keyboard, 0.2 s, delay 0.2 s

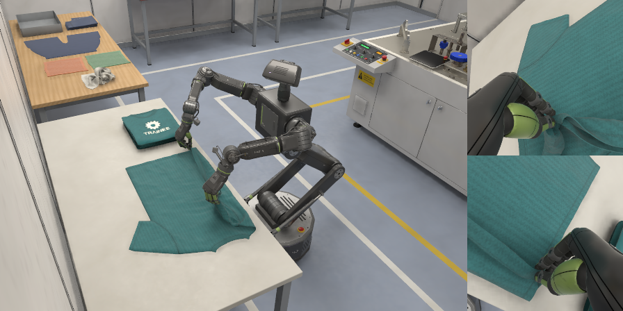R -211 1222 1786, 34 93 17, -82 38 -43, 0, tips 16 41 125, 21 53 127, 4 51 125, -12 47 122, -27 49 110. L -61 1162 1307, 11 99 7, 81 -13 57, 0, tips 14 -41 125, 21 -53 126, 3 -50 125, -13 -47 122, -28 -49 110. Base. Camera 1274, 1 58 81, 100 -2 0

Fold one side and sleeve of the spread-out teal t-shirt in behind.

R> a3 f5 s2 l1 L> a11 f21 s5 q1 l1
